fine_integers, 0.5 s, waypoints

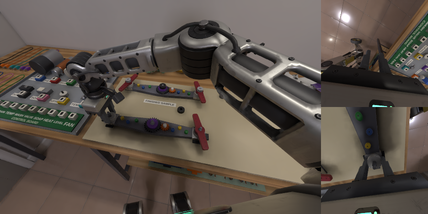R 429 133 886, 0 0 -100, -93 36 0, 36. L 300 430 1014, 0 0 -100, 100 -10 0, 24. Base. Head -10 49. Camera 116 -13 1269, 64 -11 -76, -17 -99 0
42922,13262,88630,-17809,25868,-26,3602,30031,42961,101426,-23285,-21080,7,2407,0,0,0,-1695,8619

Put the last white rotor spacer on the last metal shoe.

42912,13263,88514,-17795,25835,-3,5001,29967,43062,101420,-23291,-21106,-56,2407,2,-4,-1,-1682,8618
